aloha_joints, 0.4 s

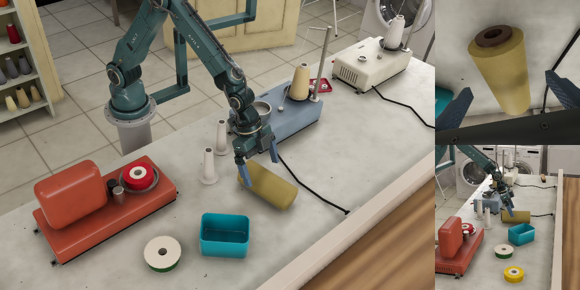R joints -16 30 107 2 20 4, 511 139 76, 39 7 -92, -19 98 0, 110. Camera 1049 -424 896, -58 44 -69, 60 80 1
[-0.285, 0.519, 1.862, 0.039, 0.357, 0.076, 1.00]

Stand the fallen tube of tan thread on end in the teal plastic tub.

[-0.284, 0.627, 1.856, 0.038, 0.254, 0.080, 1.00]
